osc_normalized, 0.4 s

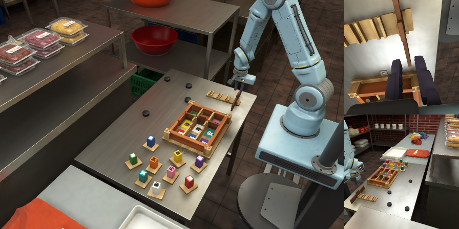R 389 -134 115, -1 0 -100, -100 -4 1, 18. Camera 142 1046 938, 35 -67 -66, -88 -48 3

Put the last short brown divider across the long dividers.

[0.019, -0.158, -0.177, 0.000, 0.000, 0.000, 0.50]
